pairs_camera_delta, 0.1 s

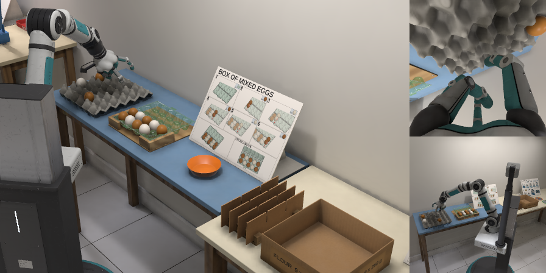R -379 -258 2519, 31 52 79, 48 -81 35, 104, tips 0 28 100, 33 -11 147, 45 61 146, -45 61 146, -33 -11 147. Base. Camera 1137, 0 -87 -50

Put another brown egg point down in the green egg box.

position x=-28 y=-23 z=+39 rotation rx=+0.5 ry=+3.6 rz=+2.0 grip=-1 thumb thumb_x=+0 thumb_y=+0 thumb_z=+0 index index_x=+0 index_y=+0 index_z=+0 middle middle_x=+0 middle_y=+1 middle_z=+0 ring ring_x=+0 ring_y=+1 ring_z=+0 little little_x=+0 little_y=-1 little_z=+0 | base forward=+0 left=+0 turn_left=+0.0
